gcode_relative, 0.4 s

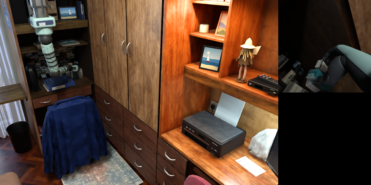R 512 -384 184, 89 -16 -42, -17 -98 0, 54, tips 15 12 124, 24 82 126, 5 82 125, -14 82 122, -35 82 109. Base. Camera -2219 461 1146, 75 -50 -43, -55 -83 0

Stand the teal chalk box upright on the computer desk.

G91 G1 X0.1 Y0.0 Z-22.4 A0.0 B0.0 C0.0 S54.4
